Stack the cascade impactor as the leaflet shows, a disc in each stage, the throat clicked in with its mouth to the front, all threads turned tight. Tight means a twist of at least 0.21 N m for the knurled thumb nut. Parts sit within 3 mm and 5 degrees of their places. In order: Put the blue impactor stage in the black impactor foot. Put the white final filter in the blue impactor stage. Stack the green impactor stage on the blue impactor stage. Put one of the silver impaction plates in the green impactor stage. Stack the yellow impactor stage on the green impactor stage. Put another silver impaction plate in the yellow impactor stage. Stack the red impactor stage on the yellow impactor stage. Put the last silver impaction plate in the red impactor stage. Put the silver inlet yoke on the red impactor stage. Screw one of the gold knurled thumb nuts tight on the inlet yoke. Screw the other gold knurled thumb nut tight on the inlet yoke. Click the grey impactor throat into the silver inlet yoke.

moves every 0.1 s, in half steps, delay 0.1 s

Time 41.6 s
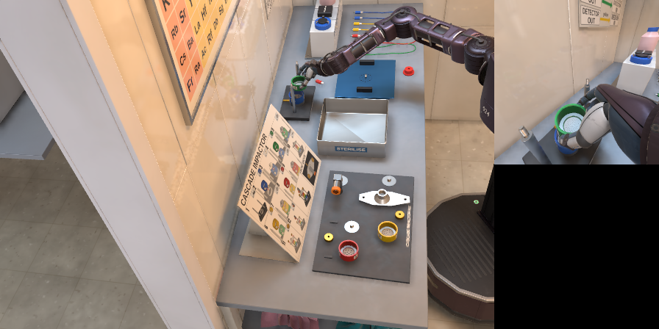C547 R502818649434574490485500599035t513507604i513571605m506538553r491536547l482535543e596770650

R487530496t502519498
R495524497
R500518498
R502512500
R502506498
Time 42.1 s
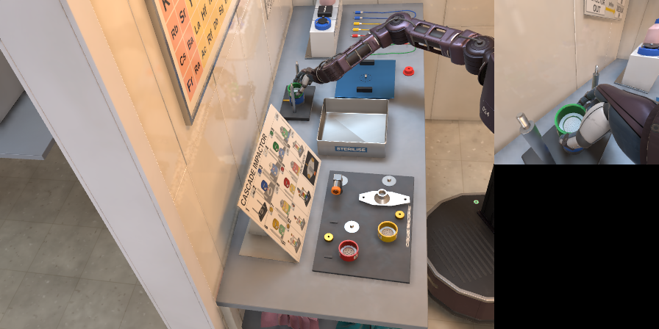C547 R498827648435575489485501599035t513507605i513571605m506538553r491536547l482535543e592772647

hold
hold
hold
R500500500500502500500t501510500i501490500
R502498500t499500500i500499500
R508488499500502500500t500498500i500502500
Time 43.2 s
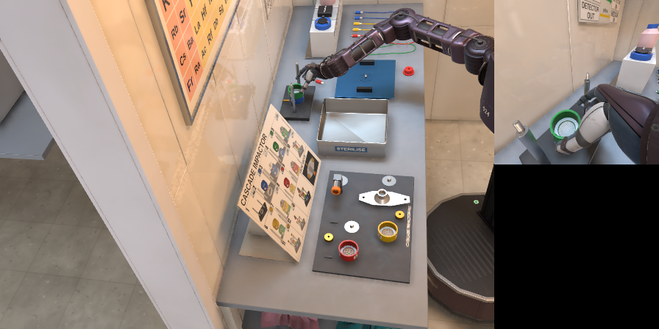C547 R503821649434575490486500599050t513497605i513581605m506537556r491535549l481534545e596771650

Rt500501500m500499504r500500504l501499503
Rm500499504r500500504
hold
R505494495500496498500t500511500i500489500r500500502l500500502
R515484491499490496500t500512500
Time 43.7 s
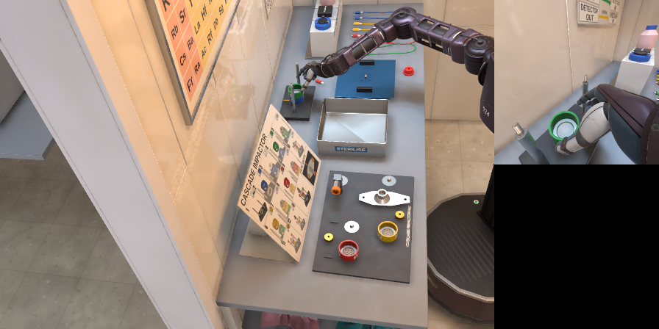C547 R503820649434575490486501599048t513498605i513581606m506536562r491534555l482533549e597770650

R523478473501484496500t500511500i500490500
R532480443503476493500t500510500i500490500
R535484416502472491500t500509500i500489500
R534490400502472491500t500509500i500489500
R532494390502472491500t500509500
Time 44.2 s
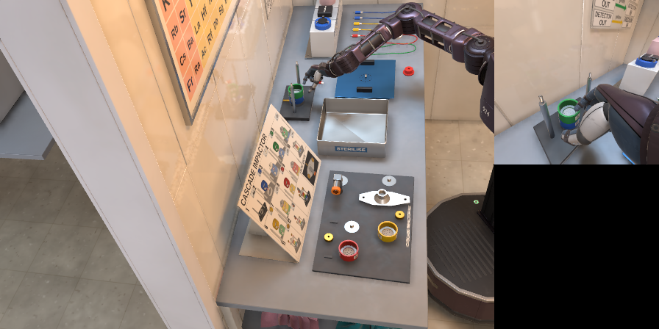C547 R510816636441579480468500595022t513514605i513563606m506536562r491534556l482533550e601768653

R529496385502472491500t500501499i500495499
R529496385503472493500t500507498i501490497m500500499r500500499l500500499e475496486
R526498387503472493500t500502499i500496499m499500500r501500500l501500500
R523496386503470495500t500509498i501492498m500500499r500500499l500500499
R523500386503470493500t501513497i501490497m500500497r500500497l501500498
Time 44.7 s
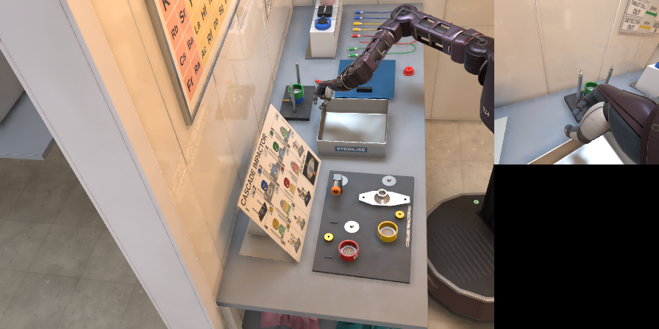C547 R518815608452582469446500584010t513522603i513553604m505536562r492534555l482533550e597768651

R521500384503470495500t499497501i499504501m500500501r499500500l500500501
R521500384503470495500t500494502i499509502r500500501l500500501
R519500384505470495500m500500502e450500452
R517500385505470495500t500497501e449500446
R517500383505470495500e448496441
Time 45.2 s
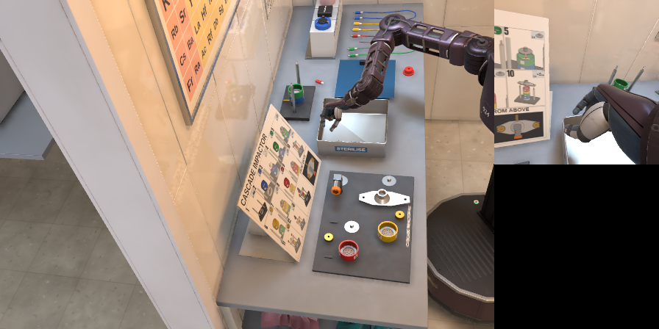C547 R523816578465586462426500568012t513522604i513557605m505536562r492534555l482533550e586769641

R517502385503470495500e449484434
R517502383504470497500e447466424
R515502383506472497500
R515504383506474497500
R515508383506476497500
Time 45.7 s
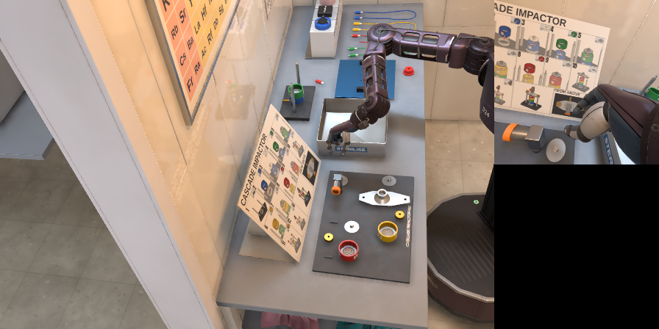C547 R527817549478589459412500547013t513521605i513557605m505536562r492534555l482533550e573765623

R515510383506478497500
R515512385507480497500
R515518385508482499500
R515522385508482499500
R515528395508482499500
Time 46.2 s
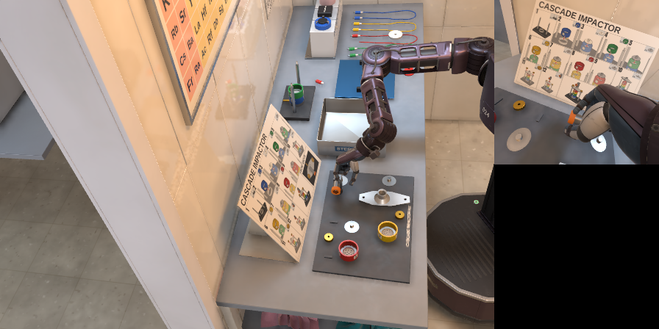C547 R531821519488592461405500530013t513521605i513557605m505536562r492534555l482533550e565768598

R511534408508482499500
R508534433506484499500e501458418
R505532460504486501500
R499520484504490501500
R503512495
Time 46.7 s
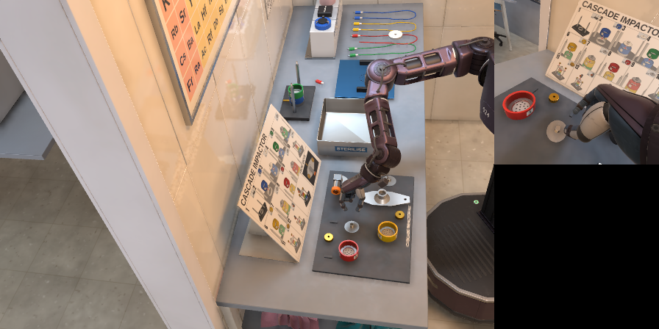C547 R533829502494594466401500516013t513521605i513557605m505536562r492534555l482533550e565765577

hold
R502498500
hold
R502502498
R501518496
R500534490
R501546486
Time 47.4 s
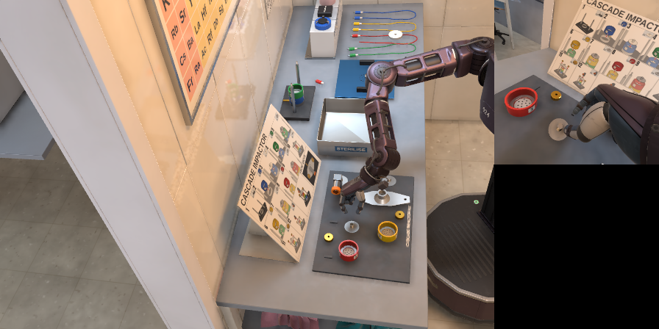C547 R533830501495594466401500515013t513521605i513557605m505536562r492534555l482533550e565767576

R501548486
R500542490
R500530492e505516485
R501514496
hold
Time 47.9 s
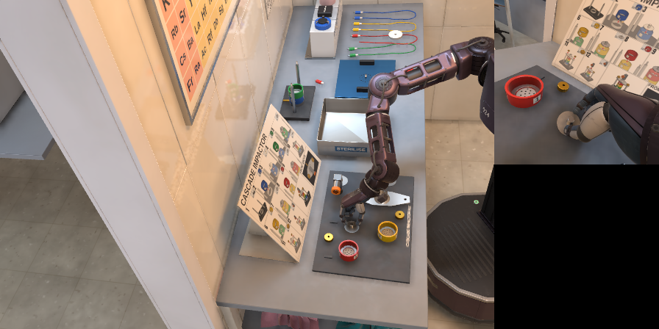C547 R532842498495594467401501515013t513521605i513557605m505536562r492534555l482533550e566774572

hold
hold
Rt500506500i500497500
hold
Ri500496500
Rt500505500i500496500
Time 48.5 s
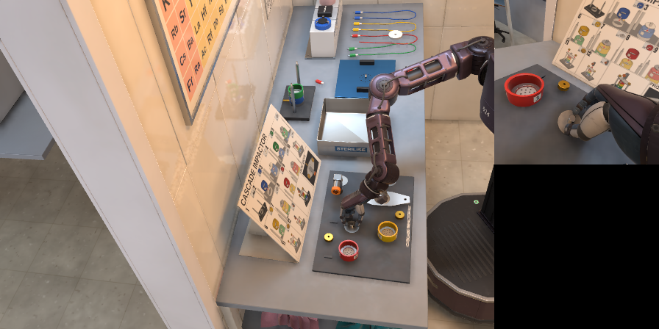C547 R532843498495594467401500515008t513525605i513556605m505536562r492534555l482533550e566775571

Rt500505500i500496500
Rt500505500i500496500
Rt500502500i500496501
Rt500503499i500498500
Rt501508497i501494497m500500499r500500499l500500499
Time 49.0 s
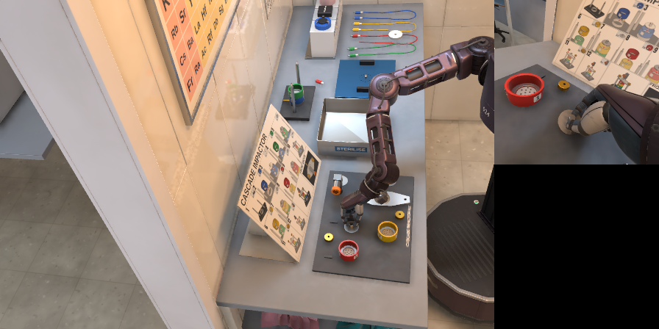C547 R532843498495594466401500515002t513530605i513552605m505536562r492534555l482533550e566774571

Rt501513495i502489495m500500497r500500497l501500498
R502486500500502500500t501514495i502487495
R502460502498506500500m500500497l501501498
R503434516498508502500m500500497r500500498l501500498
R503418538500508502500r500500498e489444541
